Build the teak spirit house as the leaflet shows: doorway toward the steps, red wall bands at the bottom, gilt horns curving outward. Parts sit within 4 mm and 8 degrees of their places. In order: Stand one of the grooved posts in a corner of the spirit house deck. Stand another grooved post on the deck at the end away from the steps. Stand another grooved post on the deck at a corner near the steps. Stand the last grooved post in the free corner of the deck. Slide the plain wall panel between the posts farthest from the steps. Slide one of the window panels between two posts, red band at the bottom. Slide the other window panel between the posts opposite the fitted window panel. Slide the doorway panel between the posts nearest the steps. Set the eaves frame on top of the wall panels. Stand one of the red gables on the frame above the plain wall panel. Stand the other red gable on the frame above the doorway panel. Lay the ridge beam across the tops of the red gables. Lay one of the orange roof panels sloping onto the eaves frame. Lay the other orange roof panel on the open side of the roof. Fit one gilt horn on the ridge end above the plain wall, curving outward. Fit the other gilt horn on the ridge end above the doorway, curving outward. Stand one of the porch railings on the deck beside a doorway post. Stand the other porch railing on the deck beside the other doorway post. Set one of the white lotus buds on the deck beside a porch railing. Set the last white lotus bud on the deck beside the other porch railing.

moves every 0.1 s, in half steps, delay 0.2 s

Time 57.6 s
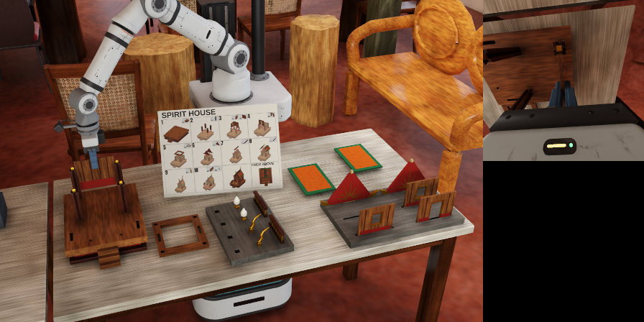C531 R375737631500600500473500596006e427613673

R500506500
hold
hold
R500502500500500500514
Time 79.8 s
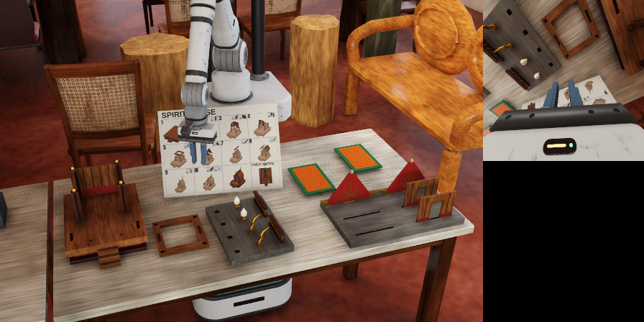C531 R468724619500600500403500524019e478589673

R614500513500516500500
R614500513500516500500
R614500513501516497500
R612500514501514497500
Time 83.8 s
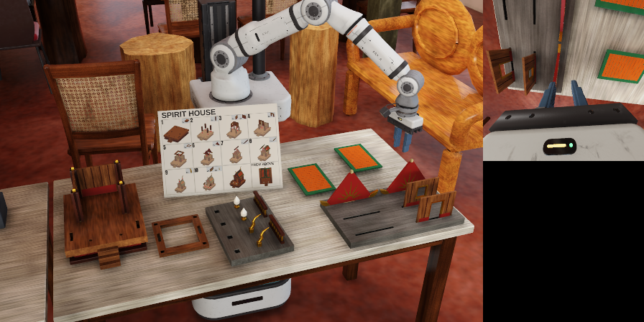C531 R625730640500600500453500588030e559621683

B487499427
R497500499 B486498418
B485497407
R496500497 B484497397
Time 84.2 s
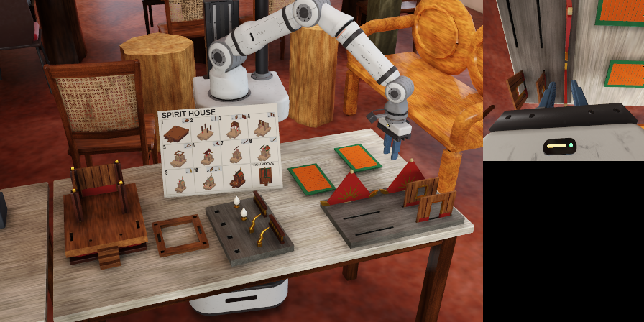C531 R612730628500600500465500594030e551621679

B483497387
B483495378
R499500498 B483494372
B481495362
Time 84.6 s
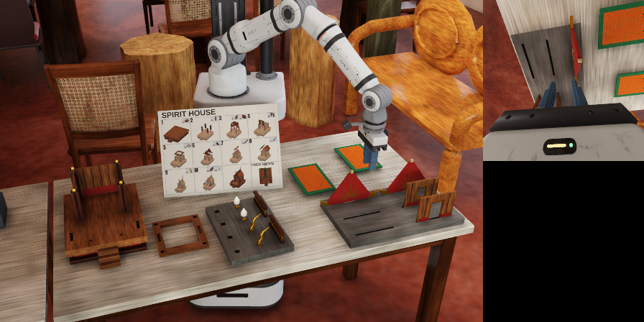C531 R590730614500600500482500598030e539621674

R500500500 B481494354
B482492351
B482492347
R497500499 B482492345
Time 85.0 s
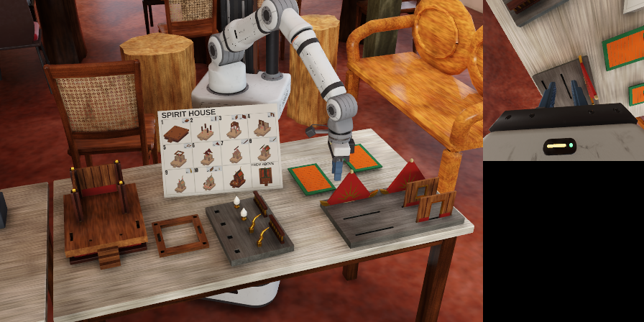C531 R558730600500600500505500600030e523621671

B482490345
B482488348
R497500499 B481489348
B481488354
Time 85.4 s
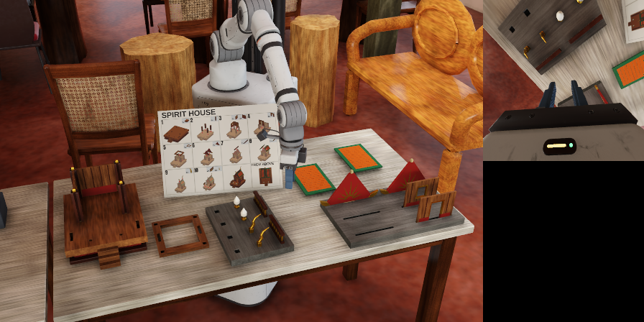C531 R514730592500600500533500594030e503621669

B484483366
R496500500 B482483369
B481483372
B484479385
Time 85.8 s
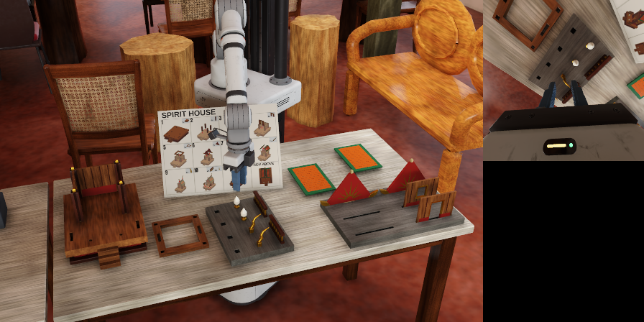C531 R479730594500600500554500584030e485621672

R500500500 B485477394
R497500499 B485478398
B487476407
R503500501 B489474421
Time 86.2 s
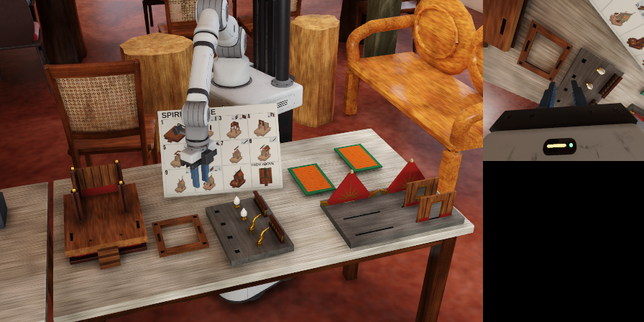C531 R457730599500600500565500576030e473621677

B489474432
B491473442
R504500498 B494471455
B494471471
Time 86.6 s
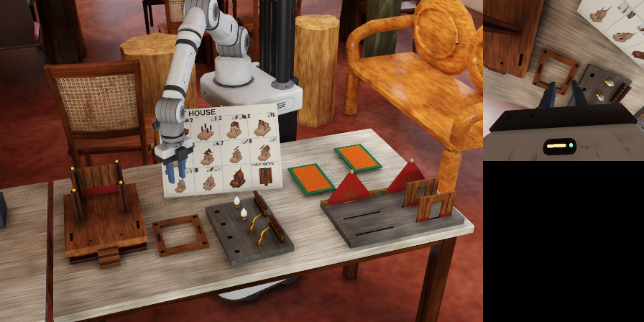C531 R442730605500600500573500568030e465621681

R504500498 B493471488
R509498500 B491470503
B488470516
R503500501500498500500 B486470529
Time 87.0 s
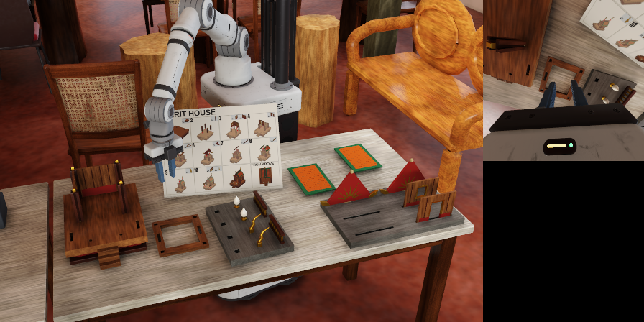C531 R440730607500600500574500567030e464621682

B485472537
R502498499 B483473545
R500500500 B482474556
R504500500 B481475564
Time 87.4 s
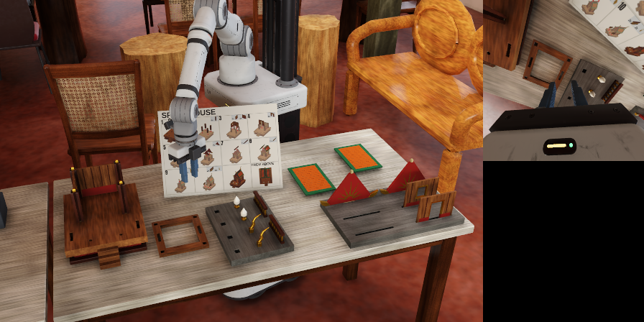C531 R465730604500600500565500576030e478621682

B480477571
R502500499 B479478578
B479480585
R503496501 B480482589
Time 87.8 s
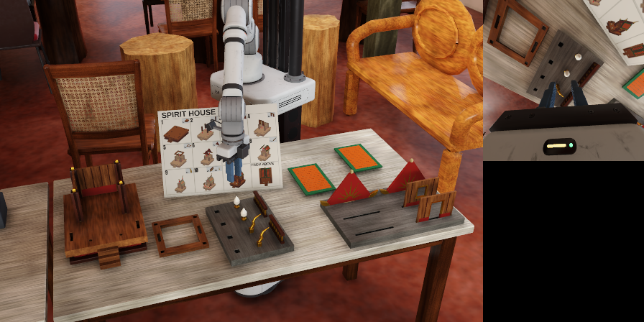C531 R500730606500600500551499586030e502621685

B481485593
R502502499 B481484601
B483486605
B484489606
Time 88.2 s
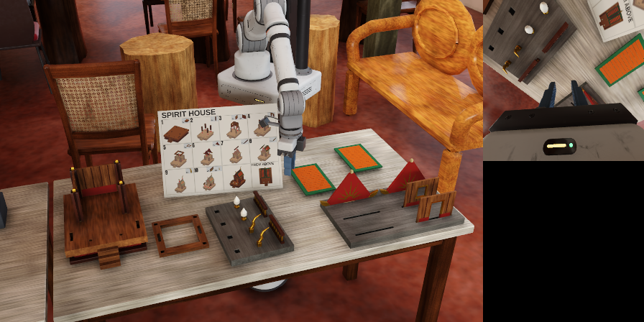C531 R544730617500600501531499595030e528622695

R502506495 B483488604
B483489597
B487494591
B488493591
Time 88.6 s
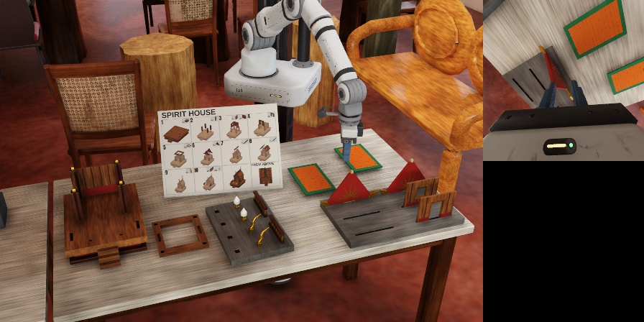C531 R588729639500600500507500600030e554621709

B484488579
R491484514 B487494563
R495500491 B489498555
B491495549
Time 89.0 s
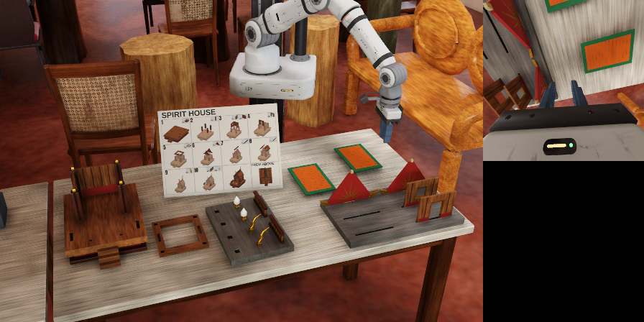C531 R622728665500600499485501599030e574621725

R495494503 B493495542
B495497535
R503506494 B497497530
B499496521
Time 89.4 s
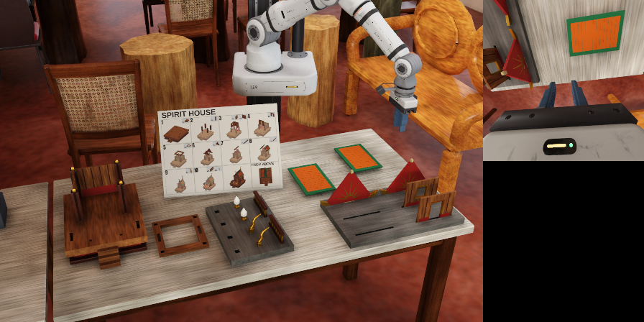C531 R638730680500600500474500596030e582621735

B503497514
R496500497 B508497509
B514497508
B521498508
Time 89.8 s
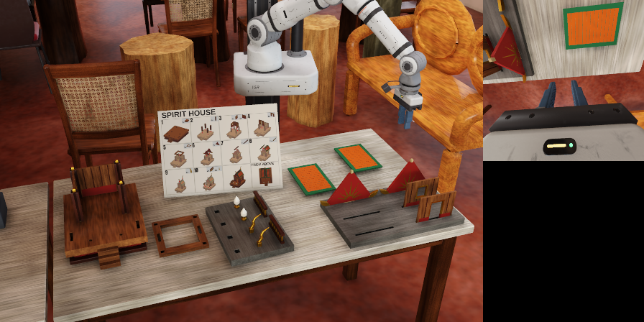C531 R640730681500600500472500596030e583621736

B528498508
B534498508
B540498508
B544499508
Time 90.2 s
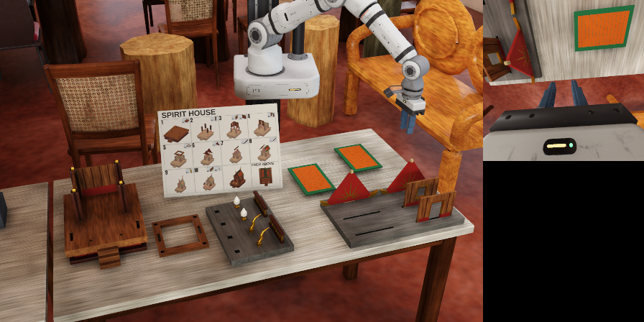C531 R640730669500600500472500596030e583621725

B547499508
B549499508
B550499508
B549500508
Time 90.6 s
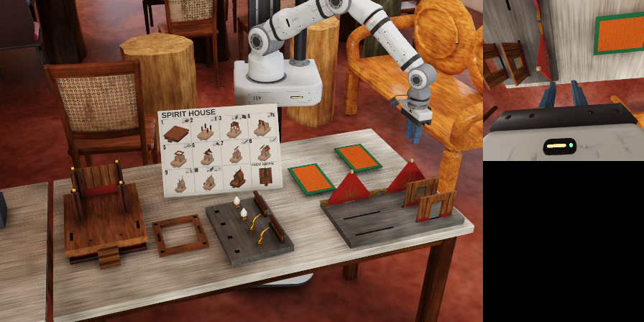C531 R640730650500600500472500596030e584621706

B547500508
B543500508
B539500508
B533501508
